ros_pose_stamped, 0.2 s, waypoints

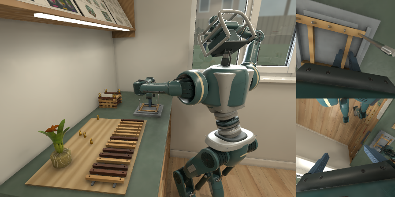R 302 -183 457, 0 0 -100, 0 100 0, 110. L 552 182 34, -1 0 -100, 79 -62 -1, 21. Base. Camera -574 776 550, 84 -43 -34, -46 -89 -2
right_pose: {position: {x: 0.3017, y: -0.1826, z: 0.4574}, orientation: {x: 0.000, y: 1.000, z: 0.000, w: 0.000}}
right_gripper: {position: 0.1100}
left_pose: {position: {x: 0.5521, y: 0.1819, z: 0.0343}, orientation: {x: -0.899, y: -0.438, z: 0.004, w: 0.004}}
left_gripper: {position: 0.0205}
base: {forward: 0.0000, left: 0.0000, turn_left: 0.000}

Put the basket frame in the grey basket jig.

right_pose: {position: {x: 0.3017, y: -0.1826, z: 0.4575}, orientation: {x: 0.000, y: 1.000, z: 0.000, w: 0.000}}
left_pose: {position: {x: 0.5523, y: 0.1816, z: 0.0342}, orientation: {x: -0.899, y: -0.438, z: 0.004, w: 0.005}}
left_gripper: {position: 0.0244}
base: {forward: -0.0001, left: 0.0000, turn_left: 0.000}
